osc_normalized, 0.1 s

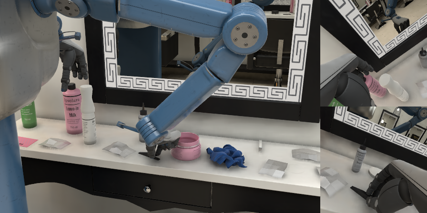R 359 -389 33, 33 23 -92, 94 -17 29, 2, tips 22 53 176, 33 75 177, 9 78 178, -14 57 90, -30 56 81. L 414 -52 271, 0 0 -100, -100 0 0, 136, tips 21 15 175, 30 -148 177, 6 -149 178, -18 -150 173, -40 -147 146. Camera -983 -801 746, 90 26 -35, 27 -96 -1

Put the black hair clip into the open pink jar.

[-0.010, -0.008, 0.080, 0.000, 0.000, 0.000, 1.00, 0.000, 0.000, 0.000, 0.000, 0.000, 0.000, 0.000, 0.000, 0.000, 0.000, 0.000, -0.006, 0.000, 0.000, 0.000, 0.000, 0.000, 0.000, 0.000, 0.000, 0.000, -1.00, 0.000, 0.000, 0.000, 0.000, 0.000, 0.000, 0.000, 0.000, 0.000, 0.000, 0.000, 0.000, 0.000, 0.000, 0.000]
